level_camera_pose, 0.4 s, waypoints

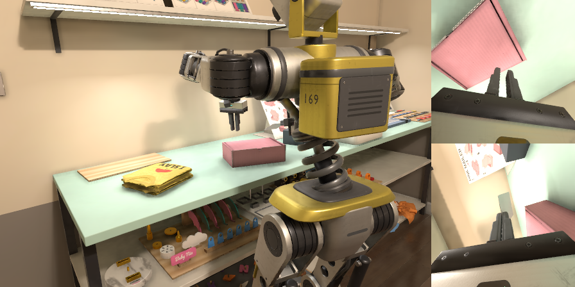R 287 236 1259, -30 21 93, 6 98 -20, 0. L 74 245 1245, 6 99 15, -85 -3 53, 14. Base. Camera 387, -1 24 97, 100 4 0
R572559565470521593506598480000 L519561561506599515415497553014 B500500500

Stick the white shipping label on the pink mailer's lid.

R540562544495521598501598479000 L522562562
